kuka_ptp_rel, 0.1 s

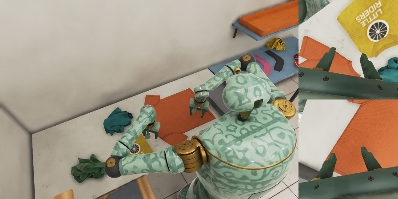R joints 109 18 -114 115 -112 79 -66, 389 -48 900, 0 1 -100, 67 74 0, 61. L joints 64 69 -57 134 123 -121 60, 362 291 942, 0 0 -100, 67 74 0, 61. Torso joints 298. Base. Camera -184 482 1914, 62 -23 -75, -42 -91 -6

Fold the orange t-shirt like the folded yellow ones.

R: PTP_REL {A1 -0.23, A2 1.70, A3 -0.31, A4 0.88, A5 -0.64, A6 0.21, A7 3.10}
R: GRIP(57.7)
L: PTP_REL {A1 -0.03, A2 -2.11, A3 -1.14, A4 1.11, A5 -0.59, A6 -0.97, A7 -0.44}
L: GRIP(57.7)
